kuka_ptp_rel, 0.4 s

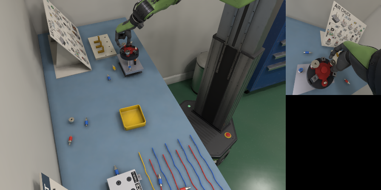R joints -12 34 120 -89 69, 394 -370 150, 3 1 -100, 57 -82 0, 11, tips 5 28 126, 29 64 125, 6 45 69, -10 42 62. Torso joints 891. Base. Camera 1022 448 927, -45 -48 -76, -73 68 1

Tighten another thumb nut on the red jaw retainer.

PTP_REL {A1 0.14, A2 -0.16, A3 -0.02, A4 -0.11, A5 -0.18}
GRIP(0.0)
SET_thumb({thumb_x 12.0, thumb_y 7.2, thumb_z -1.1})
SET_index({index_x -7.0, index_y -9.0, index_z -2.1})
